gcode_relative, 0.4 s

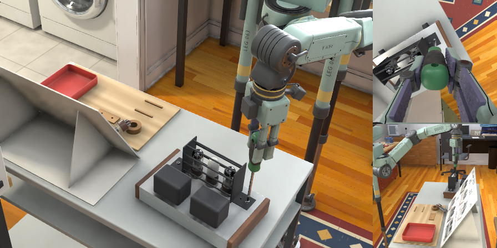R 762 126 227, 0 -1 -100, 63 78 -1, 31. Base. Camera 1632 356 1037, -69 -32 -65, -45 89 4

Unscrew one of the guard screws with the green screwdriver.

G91 G1 X1.1 Y0.8 Z1.5 A0.2 B0.0 C-42.0 S18.8
